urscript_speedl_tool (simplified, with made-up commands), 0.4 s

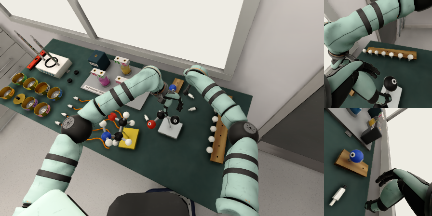R 59 758 549, 29 94 16, -50 1 86, 51, tips 13 8 105, 18 72 106, 3 71 105. L -39 670 331, -10 88 -46, -80 -35 -50, 53, tips 12 -6 104, 18 -72 105, 3 -72 105. Base. Camera 850, -11 88 46, 99 13 0

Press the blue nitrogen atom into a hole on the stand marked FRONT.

right: speedl(in_tool([0.152, 0.067, -0.073, 0.03, 0.61, 0.21]), a=5)
right: rq_move(94)
right: set_thumb([0.000, 0.000, 0.000])
right: set_index([0.000, 0.000, 0.000])
right: set_middle([0.000, 0.000, 0.000])
left: speedl(in_tool([0.014, -0.006, 0.009, 0.11, 0.14, 0.21]), a=5)
left: rq_move(86)
left: set_thumb([0.000, 0.000, 0.000])
left: set_index([0.000, 0.000, 0.000])
left: set_middle([0.000, 0.000, 0.000])
set_base([0.000, 0.000, 0.000])
